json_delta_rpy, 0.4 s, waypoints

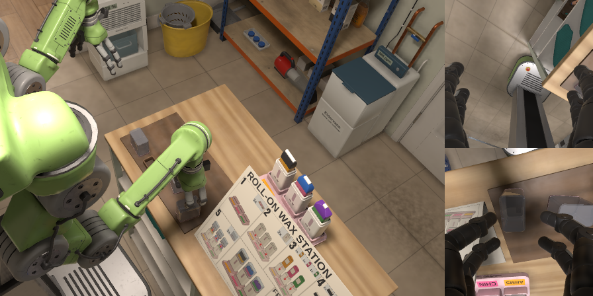R 366 -177 123, 1 0 -100, 27 96 1, 51, tips 18 -33 147, 18 33 147, -18 33 147, -18 -33 147. L 391 348 195, 0 0 -100, 42 -91 0, 126, tips 18 74 147, 18 -74 147, -18 -74 147, -18 74 147. Base. Camera 14 -590 1133, 42 38 -82, 77 -63 10

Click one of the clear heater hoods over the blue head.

{"right": {"position": {"x": -11.9, "y": -4.3, "z": -20.9}, "rotation": {"roll": -0.2, "pitch": 0.8, "yaw": -0.1}, "grip": 0.41, "thumb": {"thumb_x": 0.0, "thumb_y": -0.4, "thumb_z": 0.3}, "index": {"index_x": 0.0, "index_y": 0.3, "index_z": 0.0}, "middle": {"middle_x": 0.0, "middle_y": 0.3, "middle_z": 0.0}, "ring": {"ring_x": 0.0, "ring_y": 0.0, "ring_z": 0.4}}, "left": {"position": {"x": 0.8, "y": 0.0, "z": -0.2}}, "base": {"forward": -0.1, "left": -0.1, "turn_left": 0.0}}
